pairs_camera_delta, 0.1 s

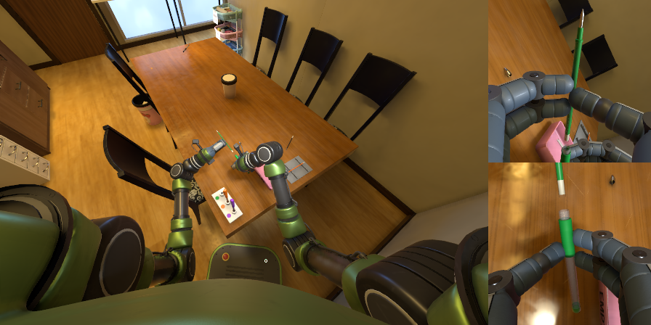R -21 -11 771, -24 -9 97, 78 -61 14, 5, tips 0 -12 145, 12 10 147, -12 10 146. L -91 -98 760, 62 -58 52, 52 -19 -83, 0, tips 0 8 129, 12 -6 131, -12 -6 131. Base. Camera 741, 0 -54 -84

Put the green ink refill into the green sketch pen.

R: position x=+0 y=+0 z=+0 grip=-5 thumb thumb_x=+0 thumb_y=+16 thumb_z=-7 index index_x=+0 index_y=-15 index_z=-7 middle middle_x=+0 middle_y=-12 middle_z=-5 | L: position x=+4 y=+4 z=+1 rotation rx=+0.5 ry=+0.5 rz=-0.2 thumb thumb_x=+0 thumb_y=-2 thumb_z=-2 index index_x=+0 index_y=+2 index_z=-2 middle middle_x=+0 middle_y=+2 middle_z=-2 | base forward=+0 left=+0 turn_left=+0.0
